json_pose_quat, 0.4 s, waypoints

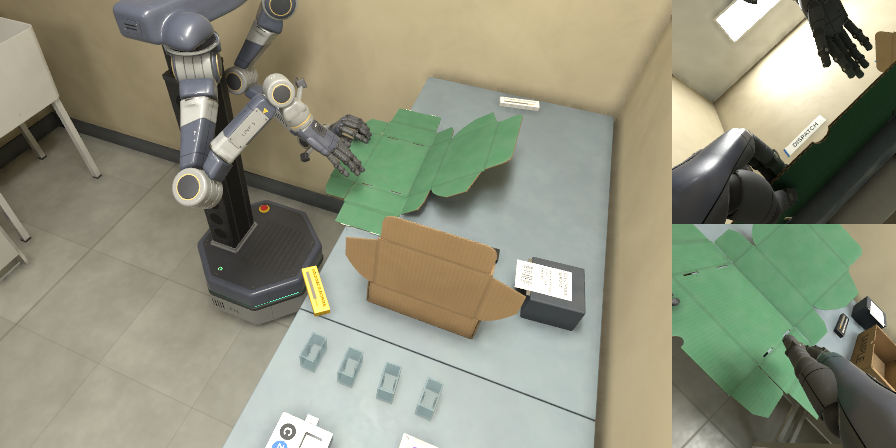R 394 -183 968, -9 -2 -100, 98 20 -9, 28, tips 56 104 74, 27 140 101, 4 153 102, -17 145 97, -39 120 88. L 427 55 882, 99 -6 -11, -9 22 -97, 0, tips 15 -41 124, 21 -54 125, 5 -51 124, -12 -48 121, -27 -49 108. Base. Camera 799 -1036 1783, -26 61 -74, 92 39 0
{"right": {"position": [0.394, -0.183, 0.968], "rotation": [0.029, -0.633, -0.773, 0.035], "gripper": 0.028, "thumb": [0.056, 0.104, 0.074], "index": [0.027, 0.140, 0.101], "middle": [0.004, 0.153, 0.102], "ring": [-0.017, 0.145, 0.097], "little": [-0.039, 0.120, 0.088]}, "left": {"position": [0.427, 0.055, 0.882], "rotation": [0.509, -0.450, 0.592, -0.433], "gripper": 0.000, "thumb": [0.015, -0.041, 0.124], "index": [0.021, -0.054, 0.125], "middle": [0.005, -0.051, 0.124], "ring": [-0.012, -0.048, 0.121], "little": [-0.027, -0.049, 0.108]}, "base": [0.000, 0.000, 0.000]}

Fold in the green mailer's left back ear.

{"right": {"position": [0.410, -0.113, 0.937], "rotation": [0.024, -0.656, -0.754, 0.030], "thumb": [0.055, 0.104, 0.075], "index": [0.027, 0.143, 0.097], "little": [-0.040, 0.123, 0.085]}, "left": {"position": [0.427, 0.055, 0.881], "rotation": [0.509, -0.449, 0.594, -0.433], "thumb": [0.016, -0.074, 0.107], "index": [0.018, -0.025, 0.109], "middle": [0.005, -0.044, 0.121], "ring": [-0.012, -0.047, 0.121]}}
